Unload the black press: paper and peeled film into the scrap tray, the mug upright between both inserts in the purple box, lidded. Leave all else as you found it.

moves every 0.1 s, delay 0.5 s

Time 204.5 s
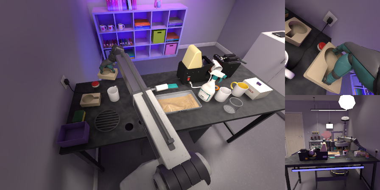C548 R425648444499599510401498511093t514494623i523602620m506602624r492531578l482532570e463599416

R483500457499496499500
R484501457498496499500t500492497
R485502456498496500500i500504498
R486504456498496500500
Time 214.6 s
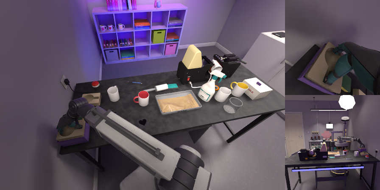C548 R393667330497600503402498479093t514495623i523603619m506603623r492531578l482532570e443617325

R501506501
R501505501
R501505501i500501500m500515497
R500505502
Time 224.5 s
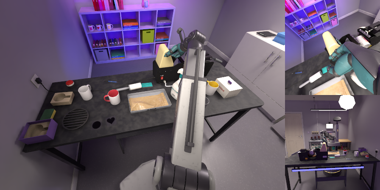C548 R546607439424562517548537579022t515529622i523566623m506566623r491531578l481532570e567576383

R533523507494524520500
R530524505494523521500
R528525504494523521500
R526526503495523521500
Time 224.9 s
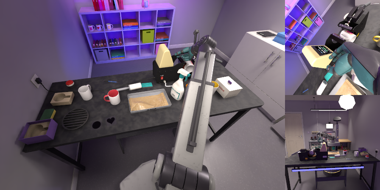C548 R565612445420543541560560553022t515529622i523566623m506566623r491531578l481532570e580584384

R526527503495522521500
R525527503495522522500
R525527502495522522500
R523527501495521522500
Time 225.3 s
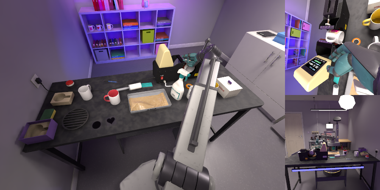C548 R579622448428524565551581527022t515529622i523566623m506566623r491531578l481532570e589595383

R522527501496520522500
R521525501497519520500
R516520501497515516500
R511514501497511511500
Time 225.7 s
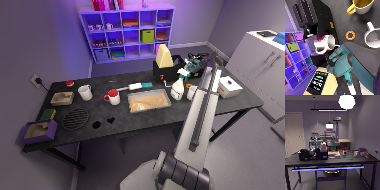C548 R591632450447508585528596508022t515529622i523566623m506566623r491531578l481532570e595606381

R506507501498506506500
R501502501
hold
hold
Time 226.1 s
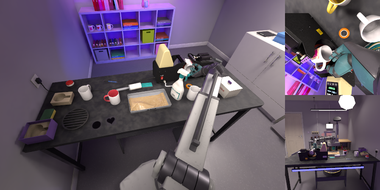C548 R601643450472500596497600499022t515529622i523566623m506566623r491531578l481532570e599616380

hold
hold
hold
R499500500
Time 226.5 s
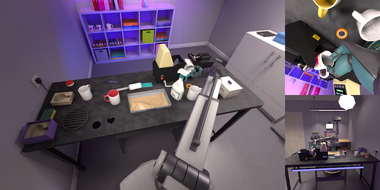C548 R604646450480500598489599498022t515529622i523566623m506566623r491531578l481532570e600617380

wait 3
R497501510500500499500i500499500m500499500
R496501520
R496501524500500499500
R496501524501500499500
R495501521
R495500519
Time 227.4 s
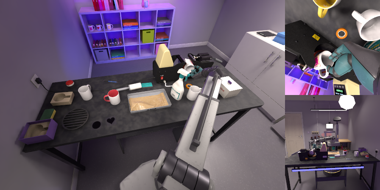C548 R603646451480500598490599498021t515529622i523566623m506566623r491531578l481532570e599617381

R495499518
R496500517
R498500510
hold
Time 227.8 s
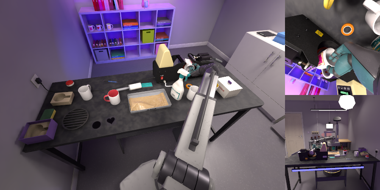C548 R602646461479500598491600498021t515529622i523565623m506565623r491531578l481532570e599618390

hold
hold
Rt500502500i500498500m500499500
Rt500506500i500495499m500495500
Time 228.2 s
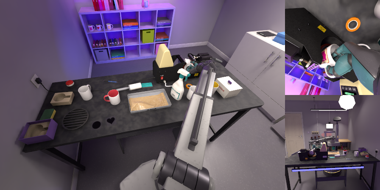C548 R601646467479500598491600498021t515529622i523565623m506565623r491531578l481532570e598618396

Ri500495499
Rt499505500i500496499m500495500
Rt499504500i500499500m500495500
Rt500500499m500495500
Rt500500499m500495500
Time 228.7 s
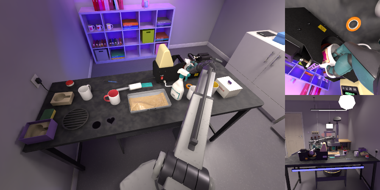C548 R601646467480500598491600498017t516531622i523563623m506564623r491531578l481532570e598618396

Ri500498499m500495500
Ri500496499m500495500
Ri500498500m500498500
R499500501i500502500m500500499
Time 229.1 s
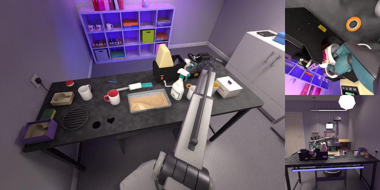C548 R601646467480500598491600499008t515535623i523560622m506557623r491531578l481532570e598618396

Ri500502500
Ri500498499
Ri500499500
Ri500502501
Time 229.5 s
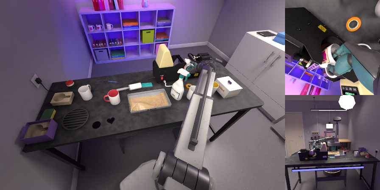C548 R601646467480500598491600498006t515534622i523557622m506554624r491531578l481532570e598618396

hold
Ri500499500
Ri500496499
hold
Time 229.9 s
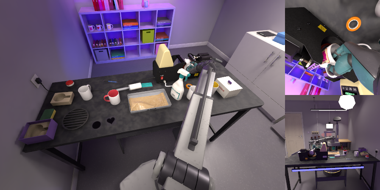C548 R601646467480500598491600498006t515535622i524557621m506555623r491531578l481532570e598618396

Ri500496499
hold
Ri500497499
Rt501506498i500499500m500497499l501500500
Rt502515495i499495499m499493497r501499496l501499497
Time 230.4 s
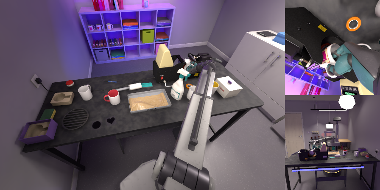C548 R601646467480500598491600498006t515535622i524556622m506555623r491531578l481532570e598618396

Rt502518493i498494498m499491496l502499496
Rt502519492i498492497m499490495r500499496
Rt502519492r500499496l502500496
Rt502521491i498491496m499488494r500499496l502500496
Rr500499496
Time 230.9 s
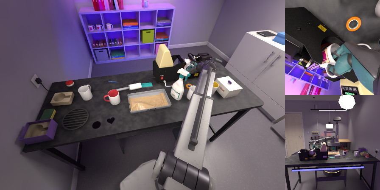C548 R601646467480500598491600499003t515536621i524553621m507554623r491531578l482532570e598618396

Rt502522490r500499496l501499496
R500500499r500499496l500499496
R502500489t503523490m496488494r500499496
R504500478t503523489i498490496r500499496l500500498
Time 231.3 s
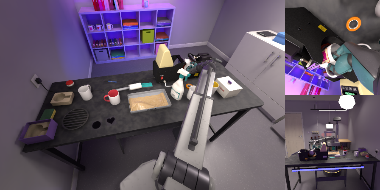C548 R601646467480500598491600499000t515537621i523552620m507553622r492530573l483531564e598618396

R505499472t503524489m498486493r500500496l500501498
R505498471t504525487i497488495m502484491
R505498471t504527486i496487494r500500497
R506498471i497486494r500500497
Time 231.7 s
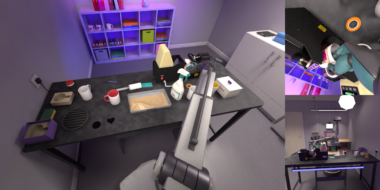C548 R601646466480500598491600498000t515538621i523553620m507553623r492528569l483530559e598618394

R505496472t503526487
R505492474r500501498
R504484479t502528485i495490496m498486492
R503479485
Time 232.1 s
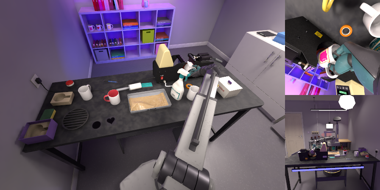C548 R604646453480500598491600499000t515539621i522553621m506553623r492528566l483531557e599618382

R501485493
hold
hold
hold
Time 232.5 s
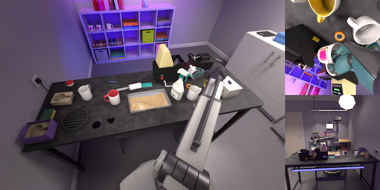C548 R606642442480500598491600498000t516536622i526550620m507552622r492529564l483531557e600615372

R497486498502498494500
R493472494505497487500
R490460491508495482500
R488454490509494479500
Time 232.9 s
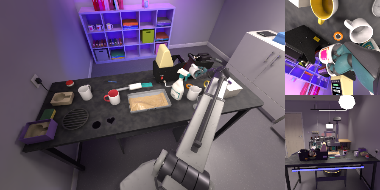C548 R606639440480500598491600498000t516537622i523552620m508552622r492529564l483531557e601612370

R485450490510494477500
R482451492510493477500
R477452494510492478500
R472453496510491478500
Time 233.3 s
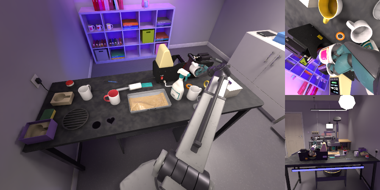C548 R604629437475498597507600504000t516537622i523552620m508552622r492529564l483531557e597605366

R467457496510490479500
R461461497510489480500t501528485i497488495m497488494
R456467498509489481500
R451472498507488482500
